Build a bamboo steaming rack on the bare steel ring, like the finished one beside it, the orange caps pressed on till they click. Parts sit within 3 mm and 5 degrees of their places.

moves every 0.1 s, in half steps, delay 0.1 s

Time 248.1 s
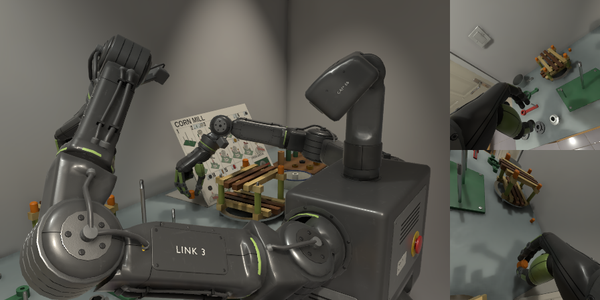C515 R477612567500600500402500480011t515530624i524554625m506558626r490541557l478541552e572580561 L447557434500600500585500448032t515477624i524429625m507430625r490460566l479461560e461554359

R570400468500510500500r500501500
R587418460500510500500t500509498i499496498r500501499
R600438452498510498500t500510497i499495498m500495497l500500499e590476506
R608454449498510498500t500511497r500501499
R612472446498510500500r500501499
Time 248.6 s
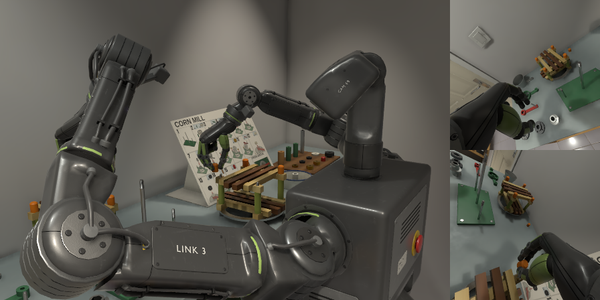C515 R498590557500600500401500489011t514530624i524554625m506558625r490542557l478541552e589571563 L447557434500600500585500448032t515477624i524429625m507430625r490460566l479461560e461554359

R610488447500508500500m500494498
R598500452500506498500
R581512461498504498500
R553520473498504498500
R528522484
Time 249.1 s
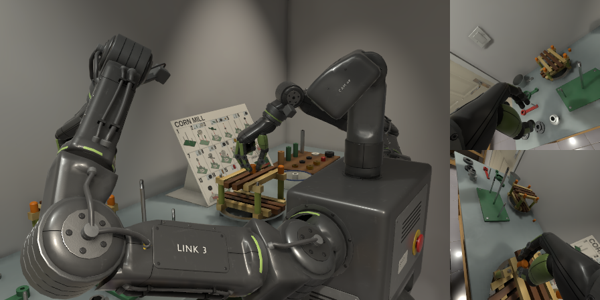C515 R523590545499600500400499495011t514531624i524554625m506559626r490543556l478541551e614573560 L447557434500600500585500448032t515477624i524429625m507430625r490460566l479461560e461554359

R511514494t501509498i499496499
Rt501507498i499497499m500495498
hold
Rr500500501l501500501
hold
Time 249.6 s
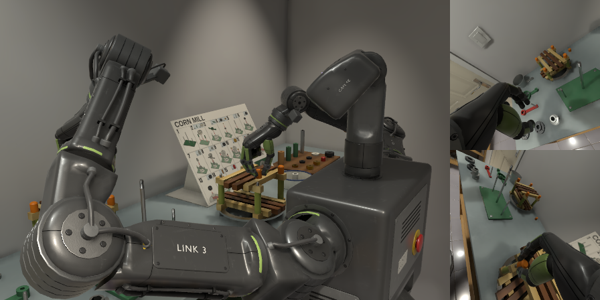C515 R525592544500600500400500496011t514530624i524554625m506559625r490543556l478541551e618574559 L447557434500600500585500448032t515477624i524429625m507430625r490460566l479461560e461554359

hold
hold
hold
R500500498
hold
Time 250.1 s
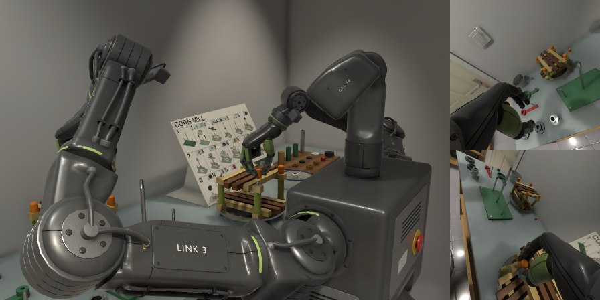C515 R525592544500600500400500496011t514530624i524554625m506559625r490543557l478541552e618574559 L447557434500600500585500448032t515477624i524429625m507430625r490460566l479461560e461554359

hold
R500498500
hold
R500500500
R502502498503500504500
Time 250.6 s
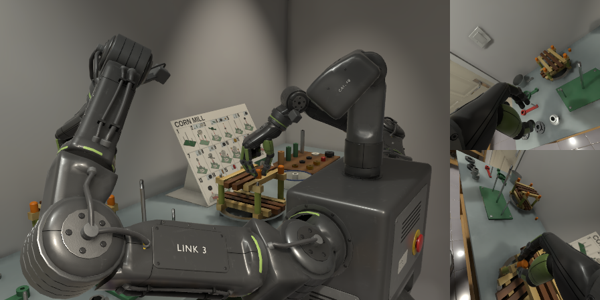C515 R525593544500600500400500496011t514530624i524554625m506559625r490543557l478541552e618574559 L447557434500600500585500448032t515477624i524429625m507430625r490460566l479461560e461554359

R503506495503500508500
R501508496503500506500
R500508498
R498508502
R497510505
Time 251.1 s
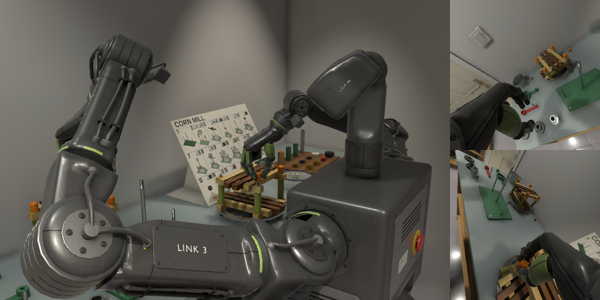C515 R525595544497600502400497496011t514530624i524554625m506559625r490543557l478541552e620575558 L447557434500600500585500448032t515477624i524429625m507430625r490460566l479461560e461554359

R498508502
R502506498
hold
hold
hold
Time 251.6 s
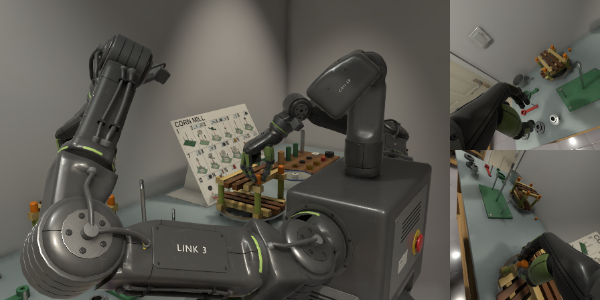C515 R525596544497600502400497496011t514530624i524554625m506559625r490543557l478541552e621576558 L447557434500600500585500448032t515477624i524429625m507430625r490460566l479461560e461554359

hold
hold
R500500500t501504499i500498499m500498499
R500502500t500499500i500499500m500499500
Rt500498500i500502500m500502500
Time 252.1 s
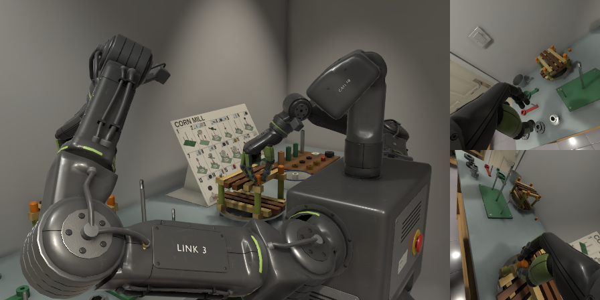C515 R525597544497600502400497496012t515530624i524554625m506559626r490543557l478541552e621576558 L447557434500600500585500448032t515477624i524429625m507430625r490460566l479461560e461554359

R500498498t500496500i500505500m500504500
R500488498t500491500i501517501m500512500r500500502l500499502
R500478500i500515500m500511500r500498504l500498503
R494476501500500498500t500498500m500507500r500500504l501498503
R486478500497500496500r500498505l501498503
